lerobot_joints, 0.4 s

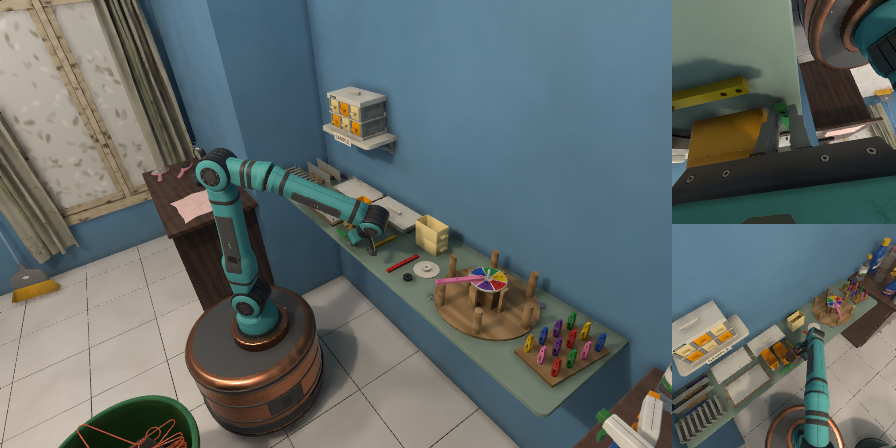R joints 2 -2 116 27 95 -140, 513 88 877, -43 47 -77, -73 -68 0, 13. Base. Camera 754 -1035 1718, -22 81 -55, 98 19 -11
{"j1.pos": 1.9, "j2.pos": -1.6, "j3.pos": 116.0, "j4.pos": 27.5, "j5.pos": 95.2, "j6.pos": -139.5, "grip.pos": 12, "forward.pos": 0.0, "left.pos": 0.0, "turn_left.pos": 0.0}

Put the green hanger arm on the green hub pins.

{"j1.pos": 10.7, "j2.pos": -0.5, "j3.pos": 109.4, "j4.pos": 27.0, "j5.pos": 100.7, "j6.pos": -138.5, "grip.pos": 0, "forward.pos": 0.0, "left.pos": 0.0, "turn_left.pos": 0.0}
